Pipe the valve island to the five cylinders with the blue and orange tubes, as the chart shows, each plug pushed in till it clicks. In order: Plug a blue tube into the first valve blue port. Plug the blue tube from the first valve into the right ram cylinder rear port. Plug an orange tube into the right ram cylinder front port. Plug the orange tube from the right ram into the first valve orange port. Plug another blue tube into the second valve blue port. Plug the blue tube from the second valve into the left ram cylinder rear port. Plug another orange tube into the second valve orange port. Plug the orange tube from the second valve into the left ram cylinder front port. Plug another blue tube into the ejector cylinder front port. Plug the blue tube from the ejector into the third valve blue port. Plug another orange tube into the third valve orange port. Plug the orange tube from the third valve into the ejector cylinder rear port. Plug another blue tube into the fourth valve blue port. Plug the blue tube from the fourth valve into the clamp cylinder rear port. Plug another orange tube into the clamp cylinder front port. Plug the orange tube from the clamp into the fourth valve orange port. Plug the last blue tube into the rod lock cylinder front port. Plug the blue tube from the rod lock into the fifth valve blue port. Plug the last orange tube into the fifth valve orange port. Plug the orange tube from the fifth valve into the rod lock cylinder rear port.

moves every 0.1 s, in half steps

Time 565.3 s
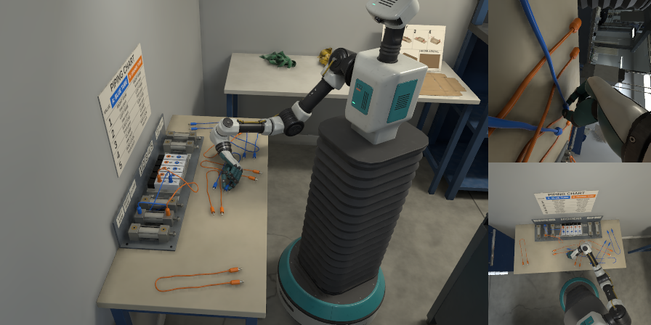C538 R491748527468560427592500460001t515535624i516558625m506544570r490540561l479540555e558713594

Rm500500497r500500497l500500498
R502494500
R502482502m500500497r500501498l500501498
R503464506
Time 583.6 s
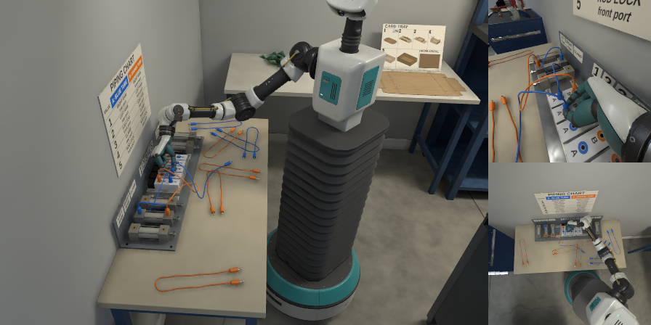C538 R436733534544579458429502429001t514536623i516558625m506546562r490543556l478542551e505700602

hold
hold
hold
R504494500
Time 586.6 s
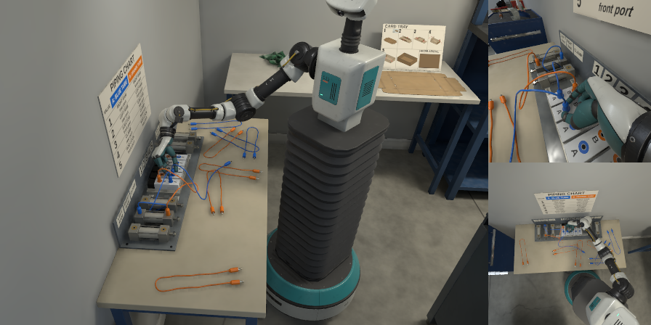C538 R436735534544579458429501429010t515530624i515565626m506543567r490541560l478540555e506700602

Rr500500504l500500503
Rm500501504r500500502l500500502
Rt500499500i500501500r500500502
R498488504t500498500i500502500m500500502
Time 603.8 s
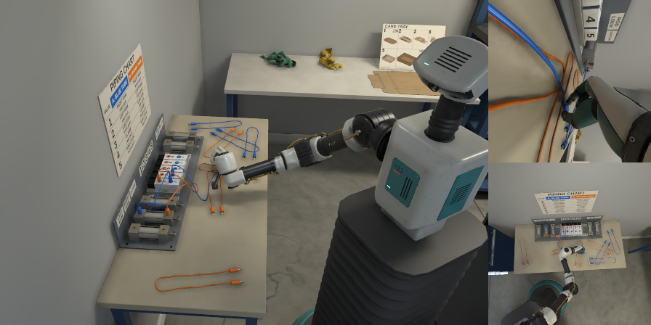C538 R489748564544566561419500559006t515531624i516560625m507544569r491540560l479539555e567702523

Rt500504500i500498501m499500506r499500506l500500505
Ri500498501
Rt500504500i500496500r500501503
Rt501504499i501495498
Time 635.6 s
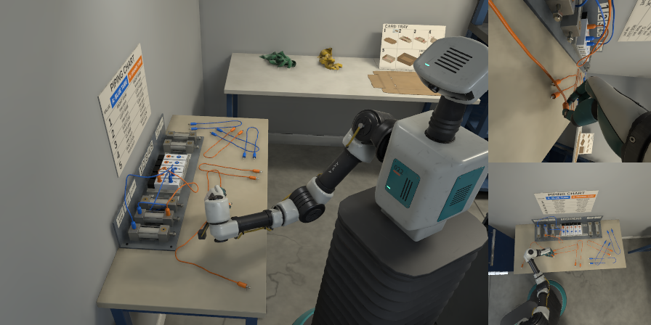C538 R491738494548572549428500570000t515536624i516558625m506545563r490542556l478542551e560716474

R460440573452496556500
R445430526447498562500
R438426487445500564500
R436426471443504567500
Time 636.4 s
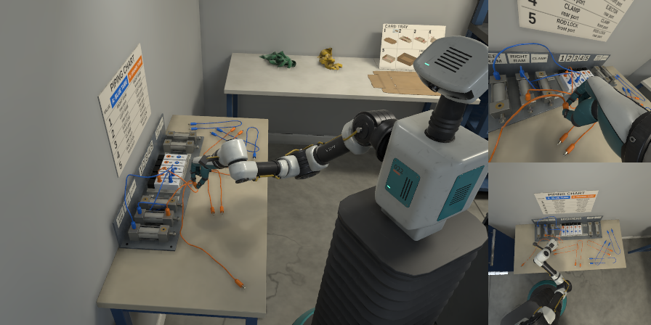C538 R464714492468593484435491575000t515536624i516558625m506545563r490543556l478542550e562707512

R426482418467512544500
R429502407481512530500
R435522401492512517500
R441538402499510506500
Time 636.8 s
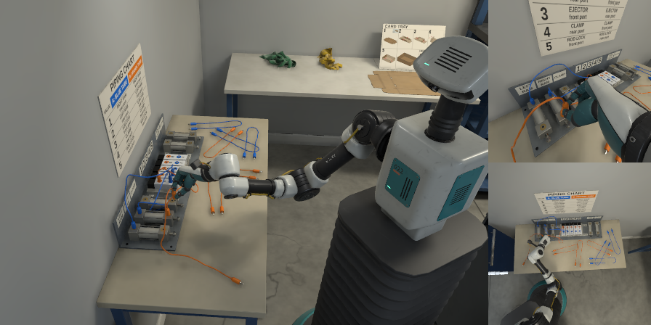C538 R449713475446580473443490582000t515536624i516558625m506545563r490543556l478542550e558714488

R455552416500506502500
R472562443
R487562469
R494544487
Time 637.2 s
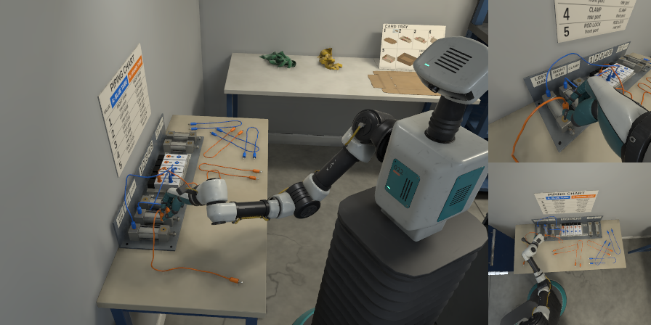C538 R441725462445580474446490583000t515536624i516558625m506545563r490543556l478542550e556714473

R499524494t505526489i504477490r499501500
hold
hold
R504496498
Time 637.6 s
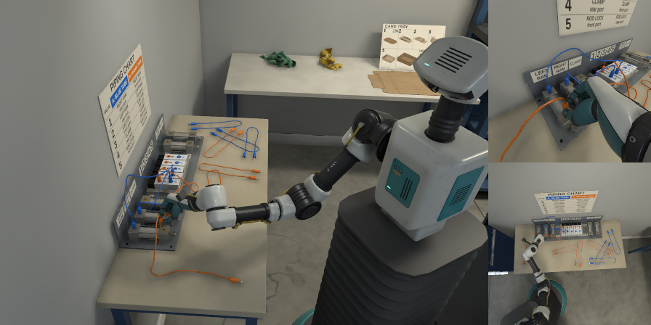C538 R441728461445580474446489583000t515537624i519558625m506545563r490543556l478542550e557714472

Rt505525489i502476488
hold
hold
Rt507525489i504477490
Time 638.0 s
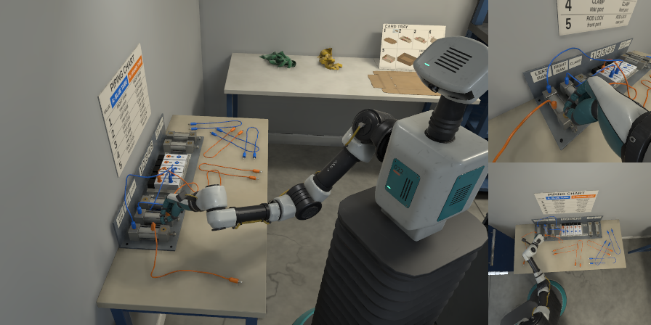C538 R441728461445580474446489583000t516542622i517551622m506545563r490543556l478542550e557714472

Rt502519492i503483492
hold
Rt499498503i499503503m500499511r500497510l501497509
Rt500499502
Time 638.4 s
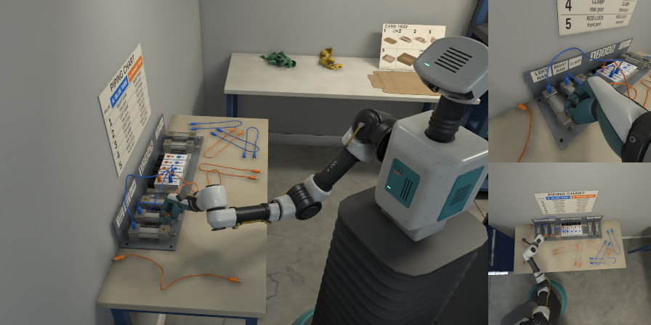C538 R441728461445580474446489583000t515542623i518553624m506544566r490542559l478540553e557714472

Rt500501501i499500501
Rt501504499i501496499
Rt502514495i503485494m500500498r500500498l500501499
Rt503521491i504478490m500500497r500500497l501500497
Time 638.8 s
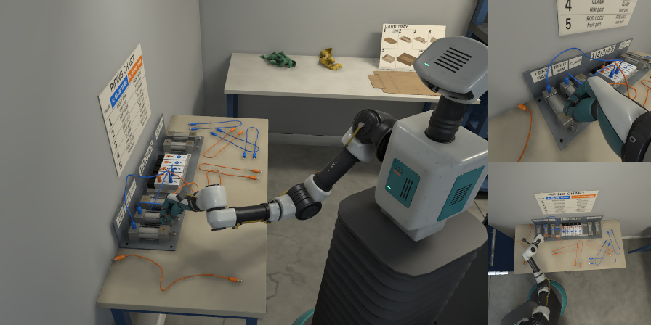C538 R441728461445580474446489583000t515543624i517553625m506544573r490540565l479539559e557714472

Rt501512495i501488495m500500497l501501497
Rt501502499i500498499m500500497r500500497l501501497
R502494500t501501499i500499499l500500498
R502482502t501497500i500503500m500499500r501500500l501500500
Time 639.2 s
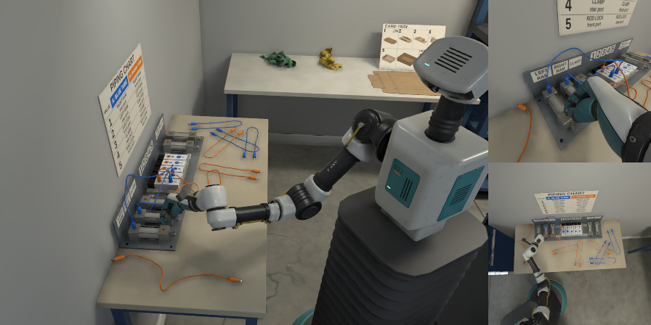C538 R441728461445580474446489583000t514542624i517553625m506544569r490540561l479540555e557714472

R500464504502498500500t501489500i499510501m500500502r500500502l500500502
R499444510514484500500t501485501i499514501m500501503r500501504l500500503
R498434518526468499500t500487500m500500502r500500502l500500503
R498436522536456502500t500493500i499506500m500500502r500500502
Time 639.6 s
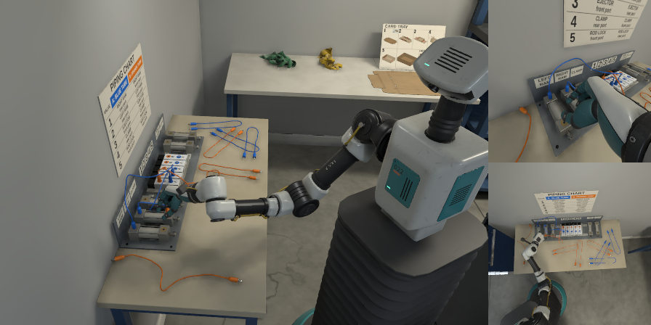C538 R441720464448582476437483576012t515528624i516566626m506544572r490541565l479539558e555713475

R498446520541452506500m500500502
R500462516539456508500m500500502l500500501
R501472510531464509500
R502484504521474508500
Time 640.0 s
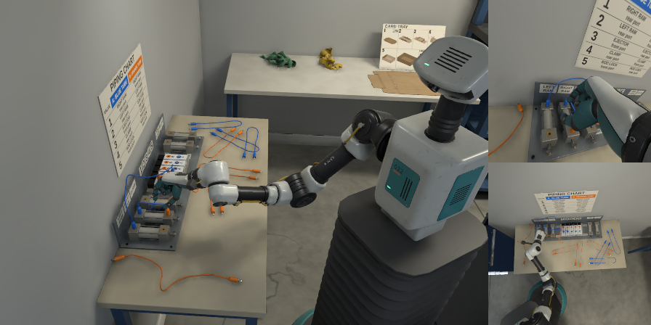C538 R440712468451585482420464548016t515525624i515568626m506544574r490541566l479539559e555712484

R502490502513484505500t500501500
R502494500506492503500
hold
hold
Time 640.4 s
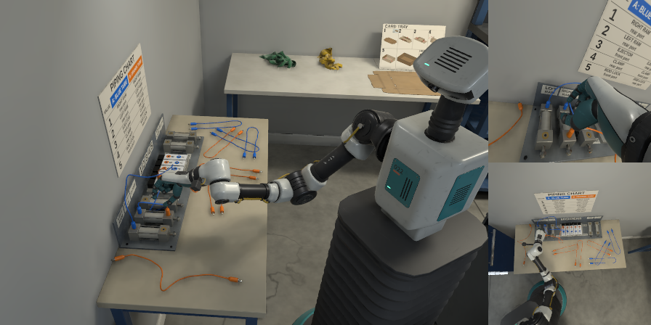C538 R440711468450585484417459539015t515526624i515568626m506544574r490541566l479539560e556713487

R504496500
B502498506
B506494520
B512488537
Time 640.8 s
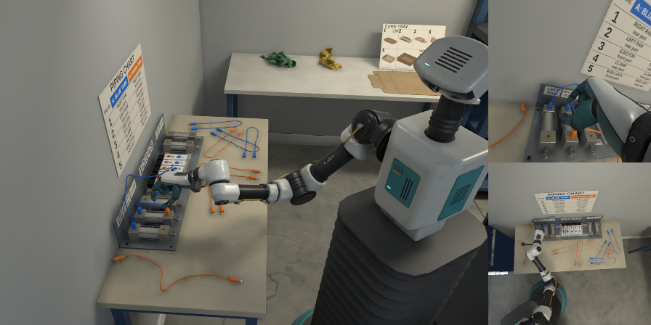C538 R439710464450585482417459537015t515526624i515568626m506544574r490541566l479539560e553713486

B517483552
B519481560
B519481562
B517483555
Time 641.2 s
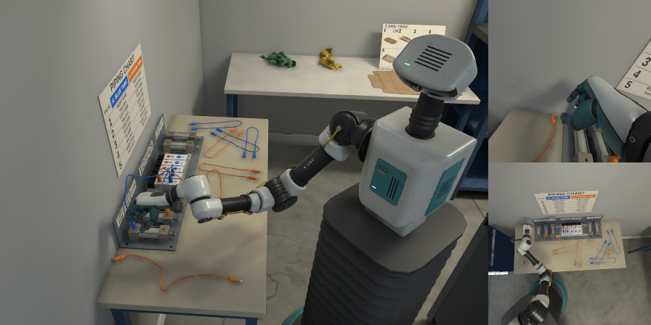C538 R425711436454585474412459523015t515526624i515568626m506544574r490541566l479539560e535713476

B513487541
B507493523
hold
hold
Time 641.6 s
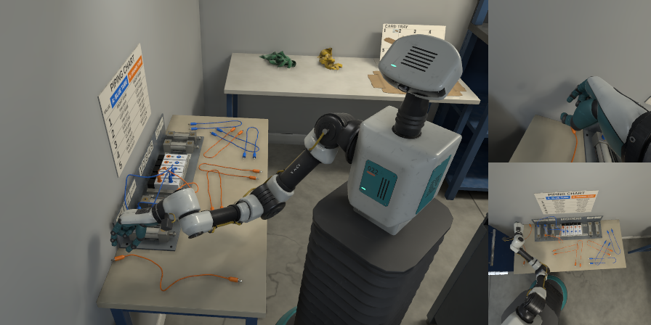C538 R421711421456585471410459515015t515526624i515568626m506544574r490541566l479539560e528713471

hold
hold
hold
hold
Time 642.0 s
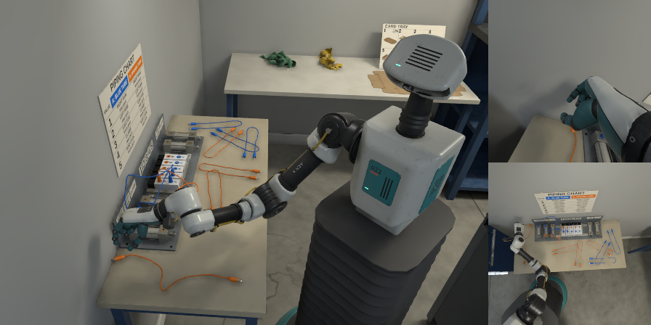C538 R422711422456585471410459516015t515526624i515568626m506544574r490541566l479539560e528713471

hold
hold
hold
hold
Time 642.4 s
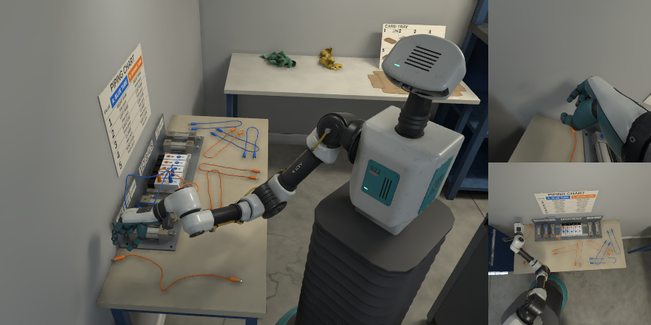C538 R422711422456585471410459516015t515526624i515568626m506544574r490541566l479539560e528713471

hold
R502496500504492498500
R500496502509484495500
R499498506521470494500
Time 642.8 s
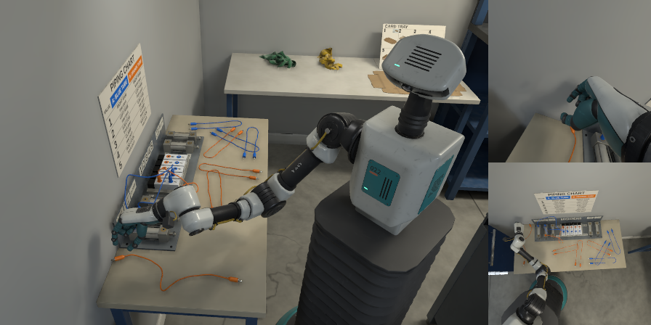C538 R421711422459586471409460510015t515526624i515568626m506544574r490541566l479539560e527712472

R497506508529456491500
R495512513537444492500
R496516517542438493500
R496520521544438499500
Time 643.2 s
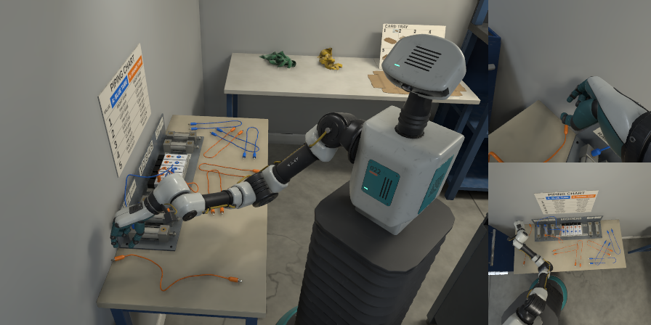C538 R421715425472594481411468469015t515526624i515568626m506544574r490541566l479539560e521706479

R496524523545436503500
R497530525543436509500
R499530526540436516500
R501534530539436522500
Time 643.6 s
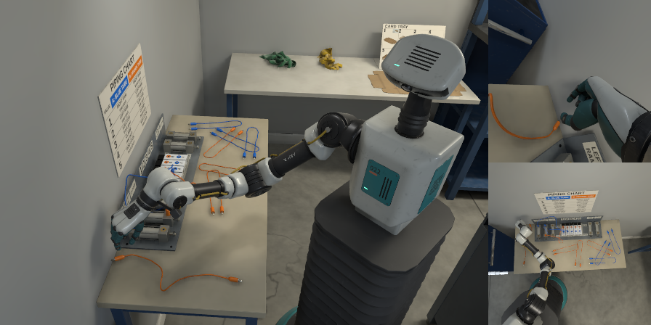C538 R419721430472596498435479426015t515526624i515568626m506544574r490541566l479539560e516702484

R500536532537436526500
R500534532534438530500
R501534530528438533500
R499534528524438536500
